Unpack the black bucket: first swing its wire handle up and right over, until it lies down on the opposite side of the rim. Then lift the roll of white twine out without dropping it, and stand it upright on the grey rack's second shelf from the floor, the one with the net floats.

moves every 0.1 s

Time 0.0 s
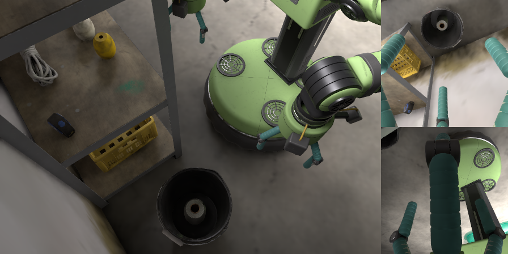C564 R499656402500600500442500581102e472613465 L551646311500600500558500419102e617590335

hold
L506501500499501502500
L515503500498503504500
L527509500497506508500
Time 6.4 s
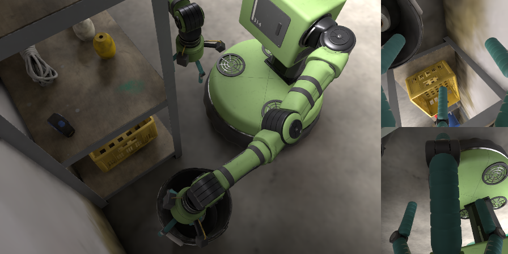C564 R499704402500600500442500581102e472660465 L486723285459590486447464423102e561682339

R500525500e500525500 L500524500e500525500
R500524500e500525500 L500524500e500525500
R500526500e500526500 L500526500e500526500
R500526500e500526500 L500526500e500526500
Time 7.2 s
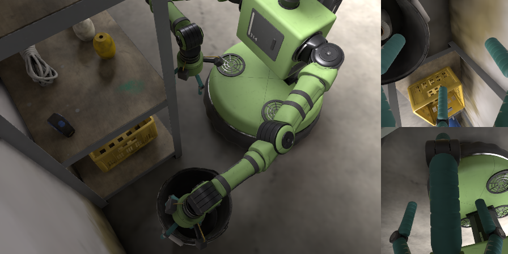C564 R499722402500600500442500581102e472678465 L486741285459590486447464423102e561700339

R500527500e500527500 L500527500e500527500
R500527500e500527500 L500527500e500527500
R500526500e500526500 L500526500e500526500
R500525500e500525500 L500525500e500525500
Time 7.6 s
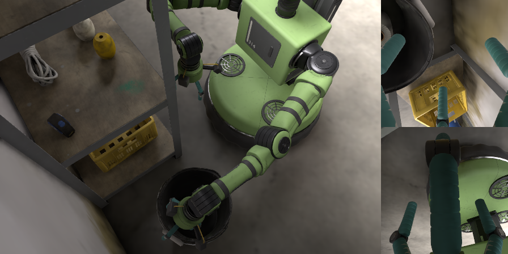C564 R499732402500600500442500581102e472688465 L486750285459590486447464423102e561709339

R500524500e500525500 L500524500e500524500
R500525500e500525500 L500525500e500525500
R500525500e500525500 L500525500e500525500
R500526500e500525500 L500526500e500526500
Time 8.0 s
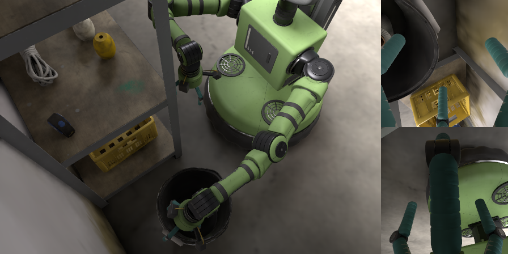C564 R499740402500600500442500581102e472696465 L486759285459590486447464423102e561718339

R500525500e500525500 L500525500e500526500
R500526500e500526500 L500526500e500526500
R500525500e500526500 L500525500e500526500
R500523500e500525500 L500523500e500525500
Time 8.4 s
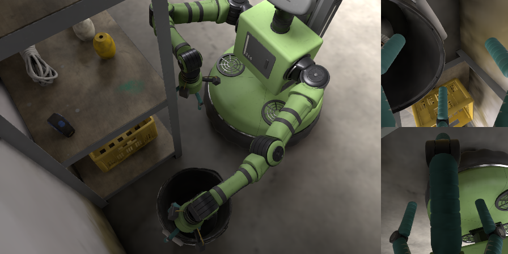C564 R499749402500600500442500581102e472705465 L486767285459590486447464423102e561727339

R500520500e501523500 L500520500e500522500
R500515500e501518500 L500515500e501516500
R500511500e500512500 L500511500e500512500
R500507500e500507500 L500507500e500508501
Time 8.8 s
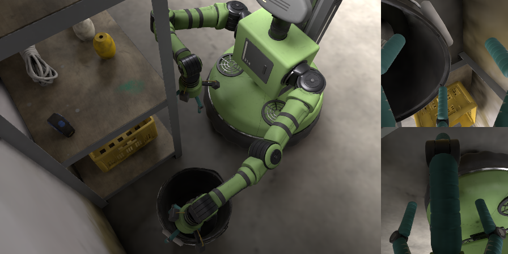C564 R499755402500600500442500581102e472712465 L486773285459590486447464423102e561733339

hold
hold
hold
L500511500
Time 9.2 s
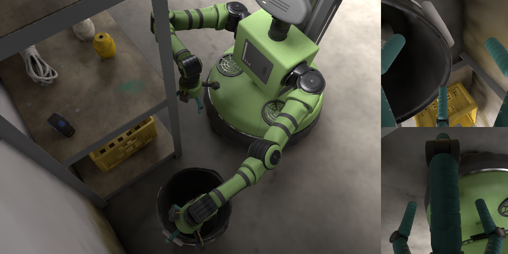C564 R499756402500600500442500581102e472713465 L486774285459590486447463423102e561734339

L500522500499500499500
L500537500
L500546500498499499500
L501549500498499499500
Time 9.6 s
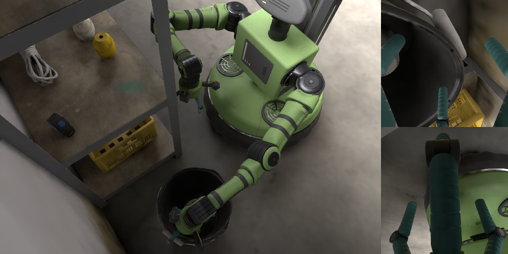C564 R499756402500600500442500581102e472713465 L486787285460590484447463423102e561739340

L501546500498499498500
L502532503500500498500
L504517506503500497500
L506506509505500497500
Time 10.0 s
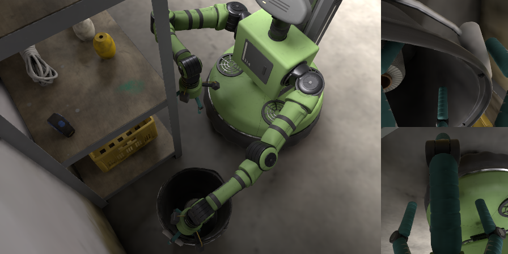C564 R499756402500600500442500581102e472713465 L487797286463591485446465423102e560744341

L507501512507500496500
L508501514507500495500
L509502514508500494500
L509502515508500494500
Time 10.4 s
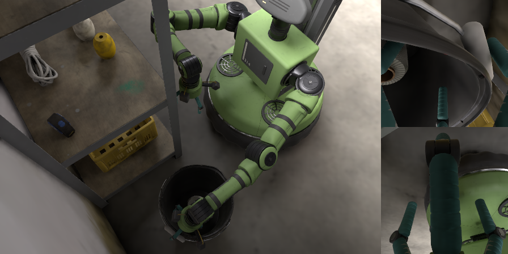C564 R499756402500600500442500581102e472713465 L489797290467594492445474421102e560743341

L510502515508500494500
L510501515507500495500
L510501514507500495500
L510501514507500495500
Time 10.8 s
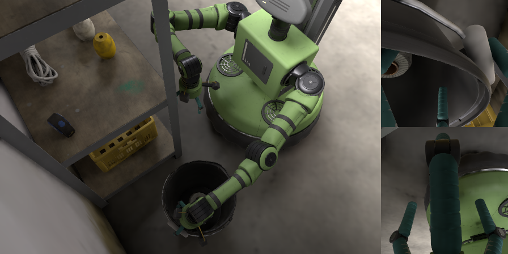C564 R499756402500600500442500581102e472713465 L492797295473596500444484419102e560743341

L509501514508500495500
L509499515508500495500
L509497514507500495500
L507492511505500496500
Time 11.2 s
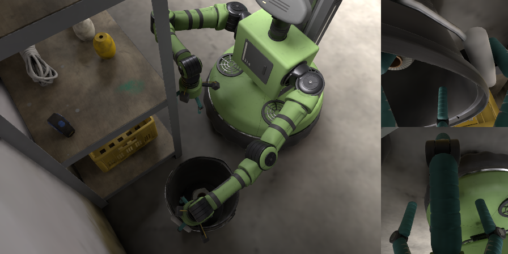C564 R499756402500600500442500581102e472713465 L496796300479597509443495418102e560742341

L505486507504500498500
L503478505503500499500
L504473505503500499500
L505468508502500498500
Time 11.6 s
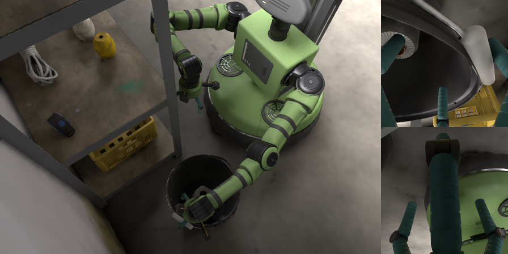C564 R499756402500600500442500581102e472713465 L497789302481597512443499418102e561740340

L507464510502500498500
L509460512501500500500
L511458513500500501500
L513460516498500503500e525507486
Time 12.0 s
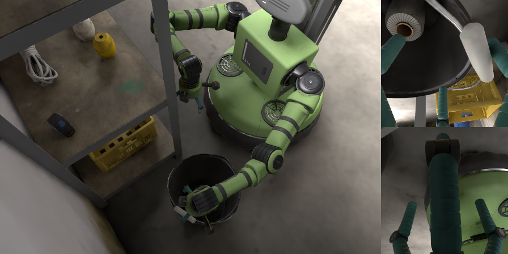C564 R499756402500600500442500581102e472713465 L500775306481597513443500418102e564740338

L515463519497500504500e530506484
L517468522496500505500e535504482
L518472526496501505500e535500483
L518477527497501504500e535496485
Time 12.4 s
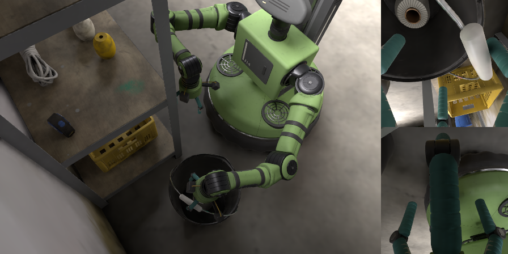C564 R499756402500600500442500581102e472713465 L506764314475597507444491418102e576742332

L518482527498501503500e531493487
L512489519e521494492
L506495510
hold
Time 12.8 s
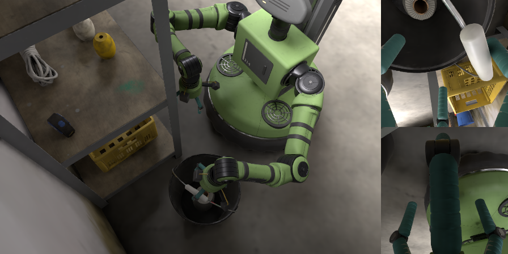C564 R499756402500600500442500581102e472713465 L510760320473596506443489418102e584740329

hold
hold
L500500500
hold
L499500501
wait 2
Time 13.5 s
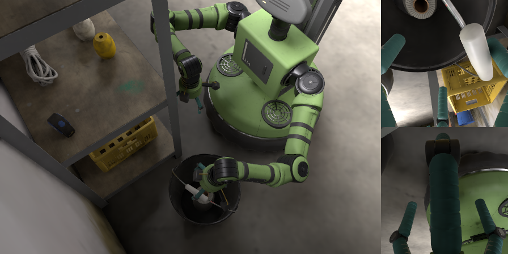C564 R499756402500600500442500581102e472713465 L509760320473596506443490418102e584740329

hold
L503493504497499501460e506494497
L507487510493499501460e512490495
L515485522489498502460e523486492
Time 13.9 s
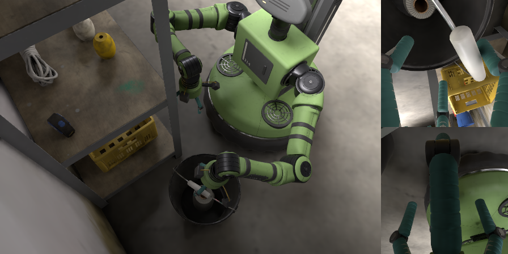C564 R499756402500600500442500581102e472713465 L511757322472596501444485418074e586739328

L522492533487499501460e530484491
L527502541487498501471e530488493
L529511543487498500500e526493495
L529520543488498500500e521495497
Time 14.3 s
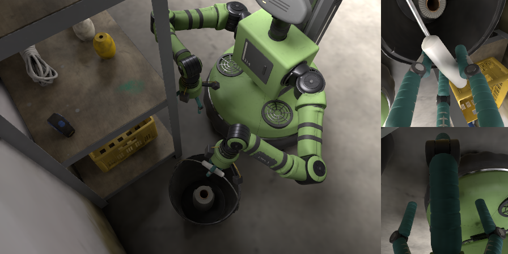C564 R499756402500600500442500581102e472713465 L520758335471594485446471421033e595735325

L528527541489498499500e515499498
L525533537491498499500
L522536533494498499500
L517534525497499498500
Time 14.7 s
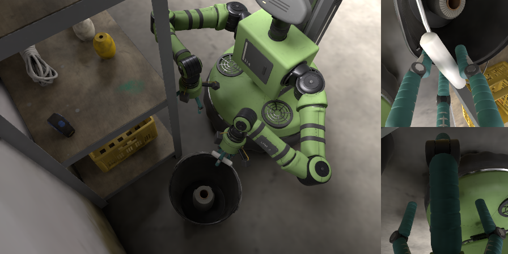C564 R499756402500600500442500581102e472713465 L528769348472592474448463423033e599736325

L512527518
L506517510
hold
hold
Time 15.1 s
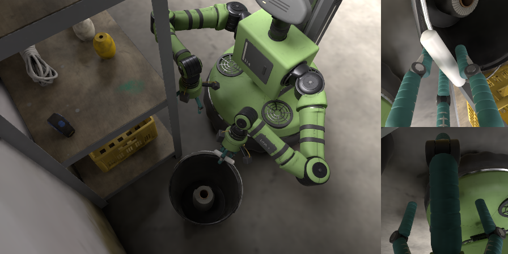C564 R499756402500600500442500581102e472713465 L531775351473593473448463423033e600739325

hold
hold
L500510501501500500532
L501520502
L502530502501500499500
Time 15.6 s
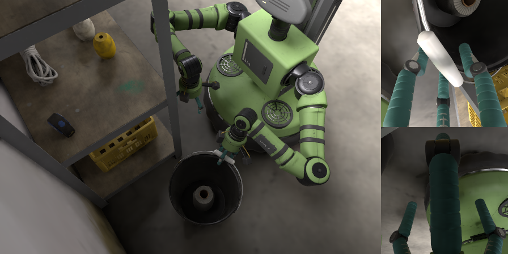C564 R499756402500600500442500581102e472713465 L531778352474593474448464423054e600741326

L502532503501501499500
L502532503502501499500
L502530502503500498500
L501525501505500497500
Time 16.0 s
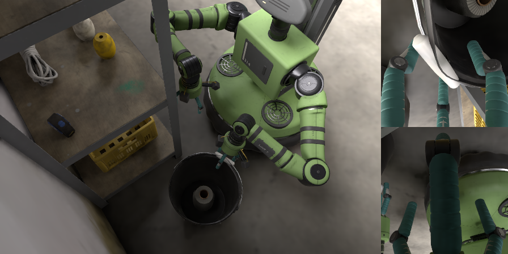C564 R499756402500600500442500581102e472713465 L531789353475594476447466423065e602745326

L500519500506500496500
L499512498507500495500
L498506496507500495500
L496502495507500495500
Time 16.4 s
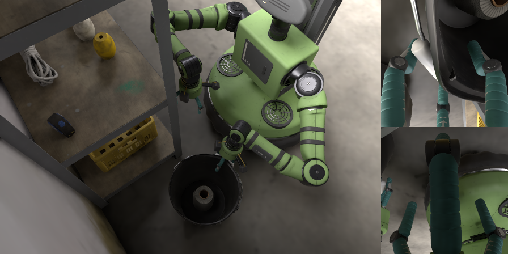C564 R499756402500600500442500581102e472713465 L531794352480597484445475420065e603747327

L494500493507500495500
L491499489507500496500
L489499485507500496500
L488499482506500496500
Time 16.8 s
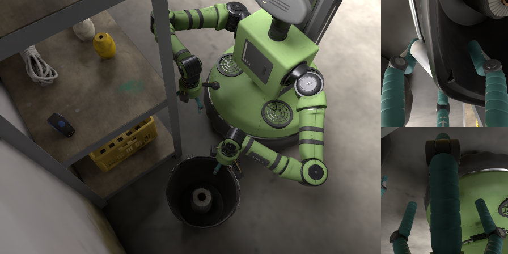C564 R499756402500600500442500581102e472713465 L529794349486599492444485419065e601746327

L488499482505500496500
L492499487504500498500
L496499493502500499500
L498500498
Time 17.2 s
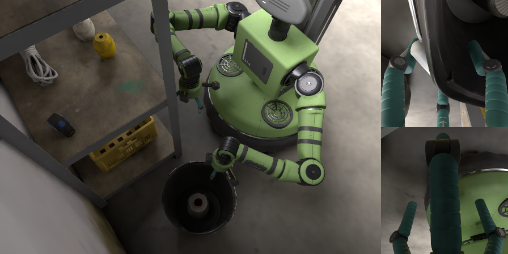C564 R499756402500600500442500581102e472713465 L526794344489599498443492418065e599746327

hold
hold
L500500500
L501495501500500500537
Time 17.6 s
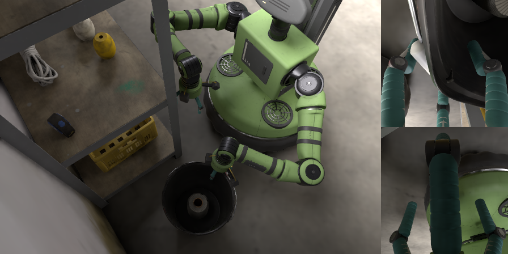C564 R499756402500600500442500581102e472713465 L525794344489599497443492418065e598746327

L502485502
L501473501499503500500
L499463498497508501500
L494462492495513502500
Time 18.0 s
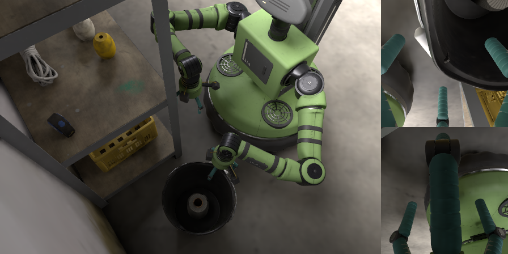C564 R499756402500600500442500581102e472713465 L525784344488599496439490421102e598743326

L489467484494517503500
L483476475493519503500
L478485467493520504500
L474495463493521504500e493494500
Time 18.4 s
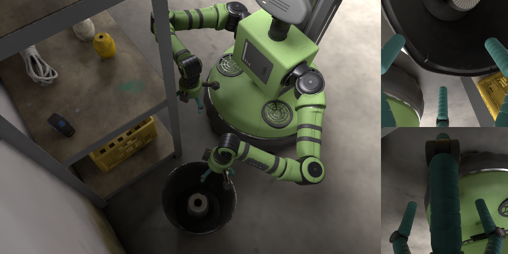C564 R499756402500600500442500581102e472713465 L519776335483598492424481438102e595739326

L472505460494521505500e495496500
L472516460494521506500e495502501
L474527462494520506500
L477538467495519506500
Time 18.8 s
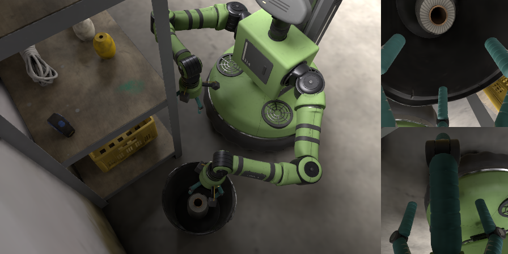C564 R499756402500600500442500581102e472713465 L510782322475596491412473460102e593739326

L482548474495516505500
L487550481496512505500
L493544489498508503500
L496531494499504502500
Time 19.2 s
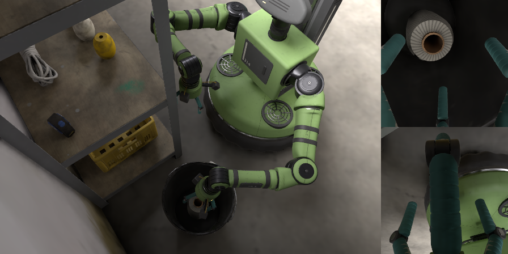C564 R499756402500600500442500581102e472713465 L505797315469595492409468474102e593745328

L499517498
hold
hold
hold
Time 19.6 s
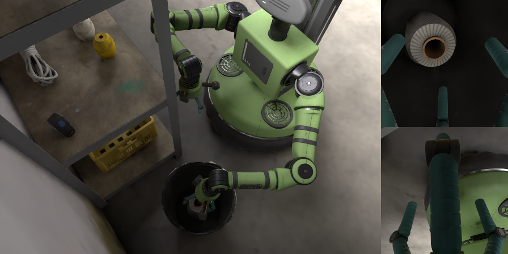C564 R499756402500600500442500581102e472713465 L505800315469595491409467475102e593747328

L500510500
L500520500
L500531500
L500535501
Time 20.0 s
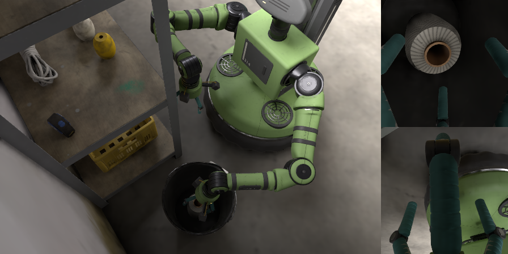C564 R499756402500600500442500581102e472713465 L505807315469595491409468474102e593749329

L500537501
L501537501
L501535500
L501530500
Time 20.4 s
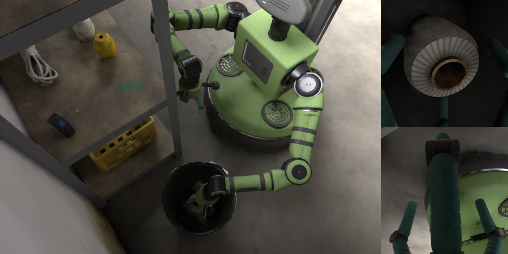C564 R499756402500600500442500581102e472713465 L505820315469595491409468474102e592754331

L500520500
hold
hold
hold
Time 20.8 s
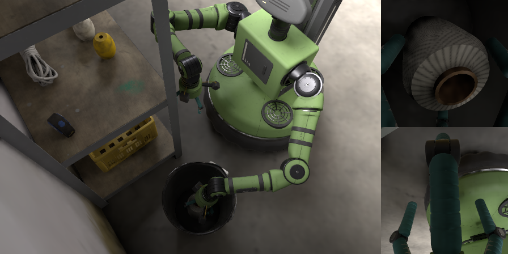C564 R499756402500600500442500581102e472713465 L505823315468594491409467474102e591756332

L501501500500500500460
L501501500500500500460
L502502500500500499460
L502503500500500499490
